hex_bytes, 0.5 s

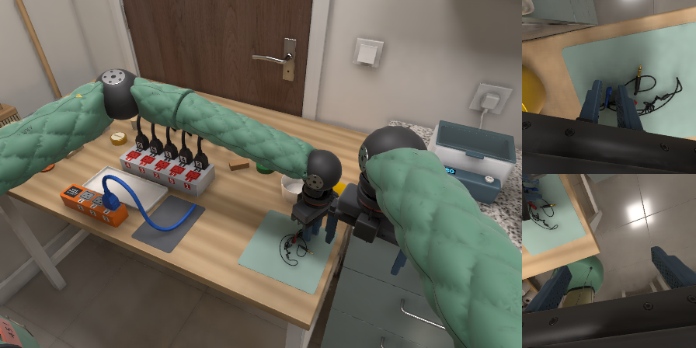R 180 508 374, 0 100 0, 84 0 -54, 110. L 129 695 565, 0 100 0, -75 0 -66, 20. Camera 720, 0 66 75, 100 0 0

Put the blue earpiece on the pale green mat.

7FE8017FF8008008000006798F139F8017FF7FF701
